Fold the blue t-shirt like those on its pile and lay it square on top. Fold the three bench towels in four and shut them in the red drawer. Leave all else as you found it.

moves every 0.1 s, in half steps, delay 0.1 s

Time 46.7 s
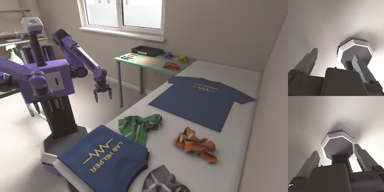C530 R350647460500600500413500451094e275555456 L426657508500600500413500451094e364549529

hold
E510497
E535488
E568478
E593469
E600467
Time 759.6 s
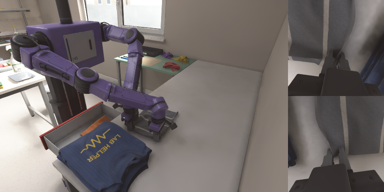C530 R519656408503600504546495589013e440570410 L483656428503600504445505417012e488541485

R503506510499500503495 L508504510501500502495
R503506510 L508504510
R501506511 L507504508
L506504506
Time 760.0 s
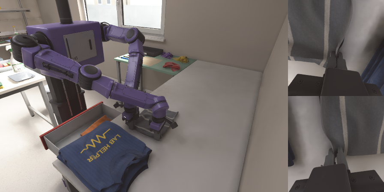C530 R520656409502600504546496589011e442569416 L484656430502600504445505417007e489541486

hold
L504504503500500500496
R499506503500500500495
hold
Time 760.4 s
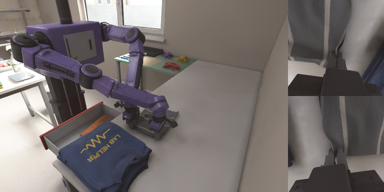C530 R520656410502600503546496589010e442569416 L484656430502600504445505417003e489541486

hold
hold
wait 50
R500502500500502500500 L501502502500498500500
R500500500498502501500 L502498504
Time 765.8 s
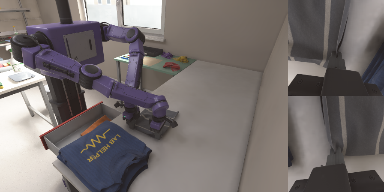C530 R520656410502600504546496589003e442569416 L484656430502600504445505417003e489541486

R503492501498504501500 L502490504498496501500
R503484501496504502500 L503482505496494502500
R503474505496506502500 L504474507495492503500
R503468510495506503500 L504468511496492505500
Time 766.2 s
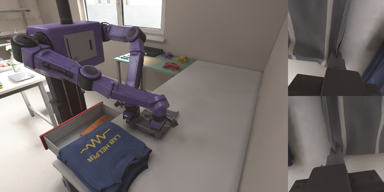C530 R520654410501600502548498588003e441569412 L485654431502600503447503415003e491538488

R506462511 L506464515
R508460514498504501500 L509460516497498504500
R511456517 L512456521498500501500
R513454520501504502500 L514454525500502500500
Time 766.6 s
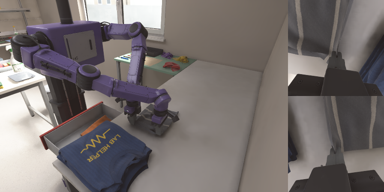C530 R522647413500600500551500586003e442566409 L487646434500600500449500414003e494532493

R514454522 L514454526
R515456524 L514458526
R511466519500502500500 L513466523501502502500
R509474513 L509474516
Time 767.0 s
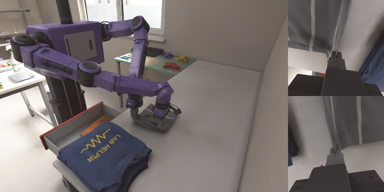C530 R524640416500600501552500586003e443562411 L489639438500600500449500414003e496525498

R504486507 L505486509
hold
hold
hold
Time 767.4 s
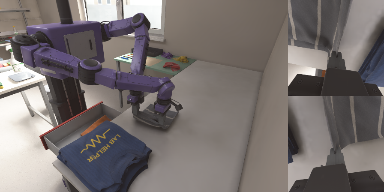C530 R525637417500600501552500585003e444562411 L490637439500600501448500415003e496524500

R502498504500502500500 L502498504496502497500
R505494504500504500500 L505494509494504494500
R508486510500508500500 L510488515490508490500
R506482511499510498500 L513484520486510487500e496460518
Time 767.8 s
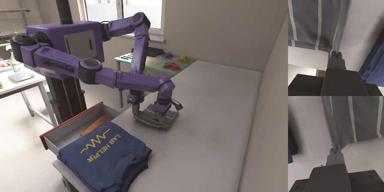C530 R525636418499600501554500584003e444561413 L491636440503600498446499416003e496522501

R506476515499512498500 L515478524482512485500
R505474513498514501500 L515474528480514481500
R505470513500516500500 L517470527479516479500
R505468513500516500500 L518468529478516480500
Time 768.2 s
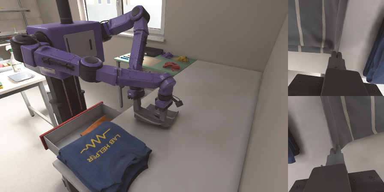C530 R527632421500600500561500579003e445559414 L494632445513598485439496421003e495513505

R502466512500516500500 L516466530479516482500
R500466512500516500500 L516466530479516482500
R499464510500516500500e497492479 L515464528479514482500
R497462506500516500500e496494477 L517462527478516480500
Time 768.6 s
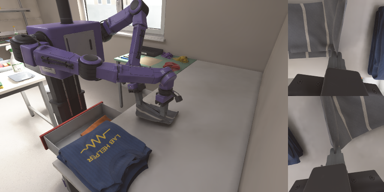C530 R527625423500600500569500573003e445556411 L497626450522593471431494428003e494506514

R495462507500518500500 L516460525480518481500
R493462504500522500500 L517460527485520481500
R489460504500526500500 L516458530492522482500
R483456502500530500500 L517456532497526481500
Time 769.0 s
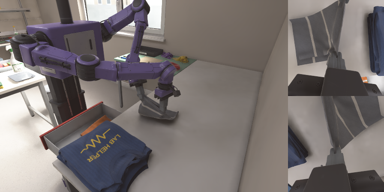C530 R526619424500600500577500563003e444555406 L500618455528587459422495437003e496503527

R477452504500532500500 L518452533499528482500
R474450503500532500500 L518452533500530484500
R472450504500534500500 L517450532500530484500
R472452504501534502500 L516452530503528485500
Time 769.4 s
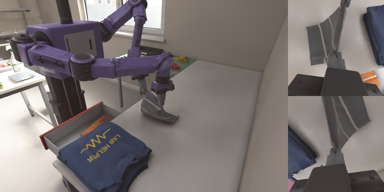C530 R522610425501600500588499547003e442551398 L503610461529583453412503452003e491496536

R470454503499534503500e490482469 L514454525503528485500
R470458503499532503500e489482472 L508456518506528485500
R471460502500530500500 L505460513512526489500
R472462504500526500500 L504464511519522494500
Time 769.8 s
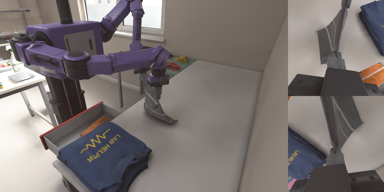C530 R516601427500600500596500526003e440547392 L505601465527583451406514470003e483488540

R472466504500524500500 L503466510525520495500
R472466504500524500500 L504466507528520496500
R471468505501526502500 L504466507528520496500
R471468505501524502500 L505468509526520497500
